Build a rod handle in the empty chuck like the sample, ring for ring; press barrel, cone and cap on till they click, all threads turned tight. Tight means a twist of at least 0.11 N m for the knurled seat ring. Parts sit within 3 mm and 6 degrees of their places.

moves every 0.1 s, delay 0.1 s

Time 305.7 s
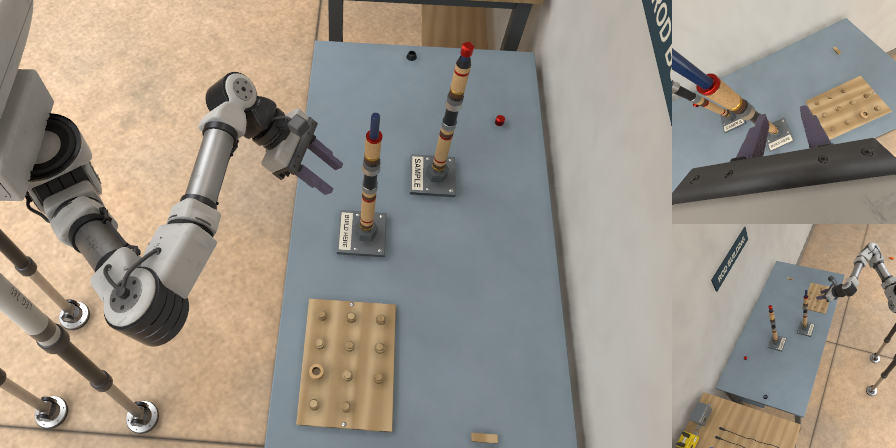C560 R495741399567568470459501409045e432703331

R490540460500519501500e487497492
R492538460500519500500e490502493
R493539460500519500500
R495539459500518501500e492505494
R496539459500518501500e493498497
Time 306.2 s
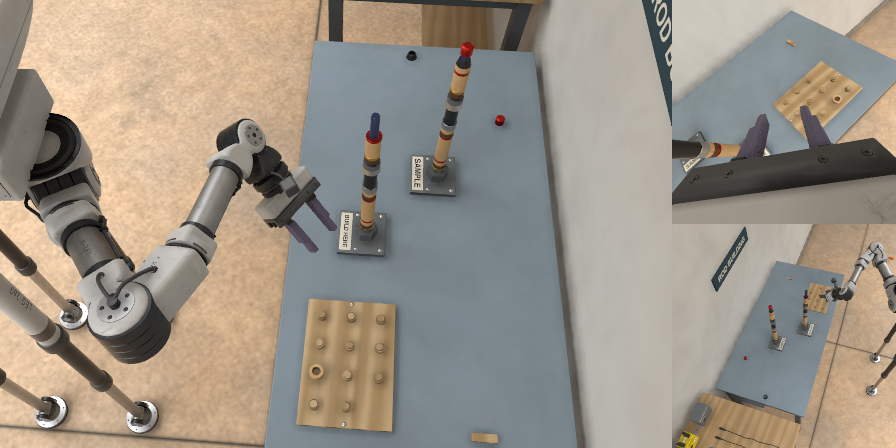C560 R491761379553568450432500427045e426705326

R496538459500518500500e494502496
R497538459500518500500
R497538459501518500500
R498538459500518500500e497513494
R498538459500518500500e500505499
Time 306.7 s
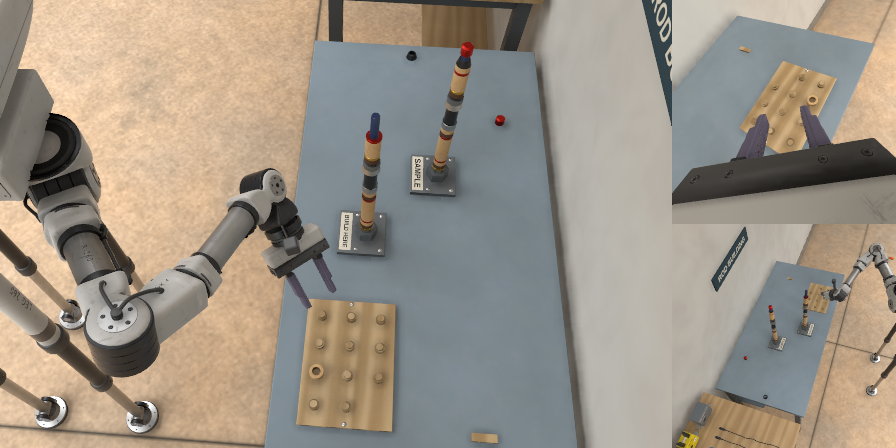C560 R489780358535568436412500452045e423710323

R498538459500518500500e501508499
R498538460500517500500
R498538465500515500500
R498537473500512500500
R499530484501507500500
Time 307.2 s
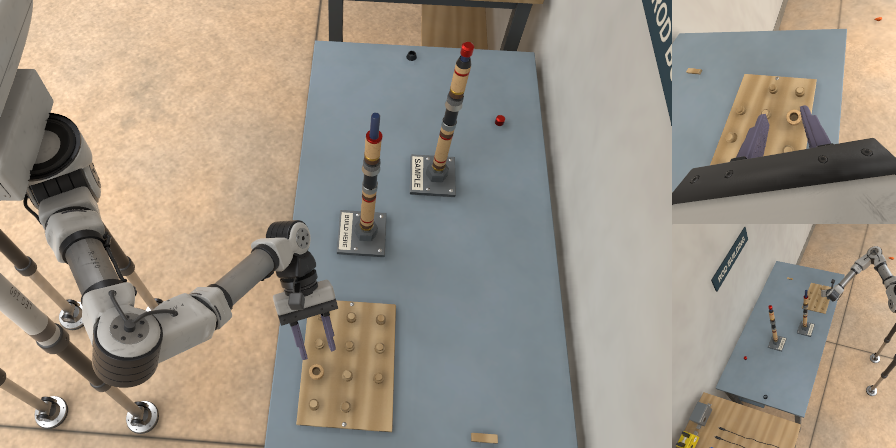C560 R488798342519568429403500475045e424719322

R500521493500503500500
R500511498500501500500
hold
hold
hold
hold
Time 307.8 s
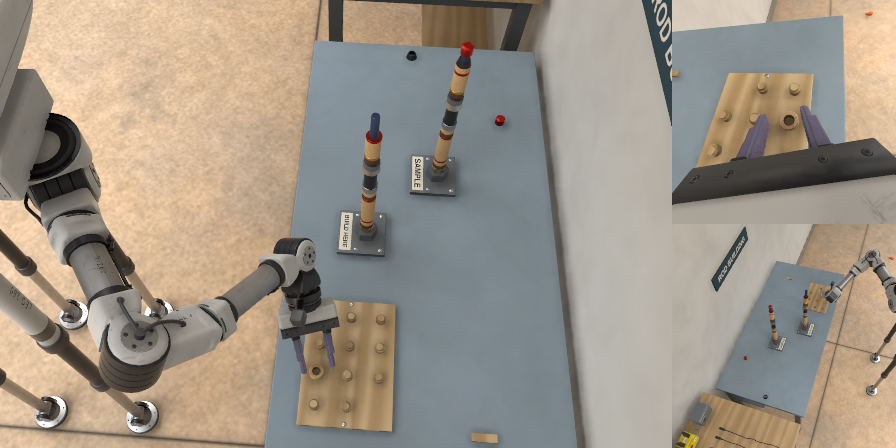C560 R488803340517568429403500477045e424722322

R499505498
R497509495
R497513495
R499513498
R500509500
hold
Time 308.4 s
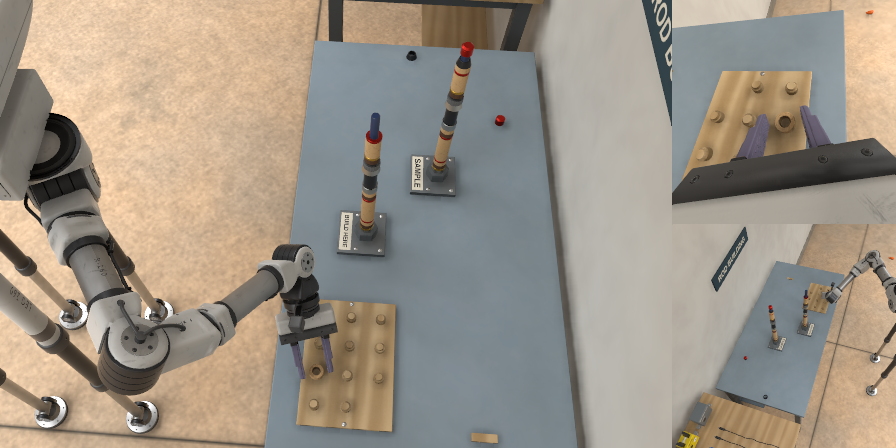C560 R487808339517568429403500477045e424725322

R500500500
R500500500500500500481
hold
hold
hold
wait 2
